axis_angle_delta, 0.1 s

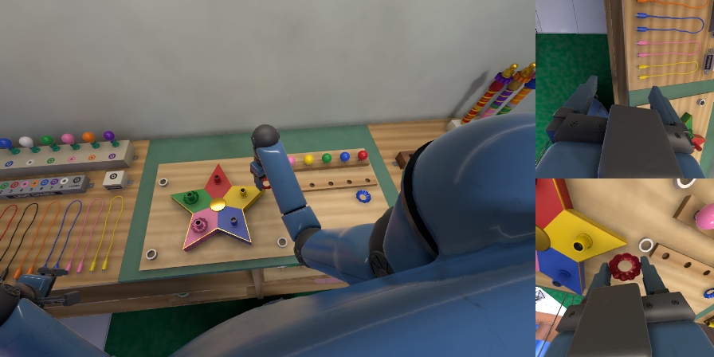R 513 -259 892, 0 -1 -100, 17 -98 1, 55. L 438 388 959, 37 18 -91, 78 -59 20, 94. Base. Camera 93 -34 1617, 49 -27 -83, -48 -88 0

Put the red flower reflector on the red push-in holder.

right position: 4.2 4.5 0.1; rotation: 0.90 -0.43 0.02 0.2; gripper: 5.2
left position: 0.0 0.0 0.0
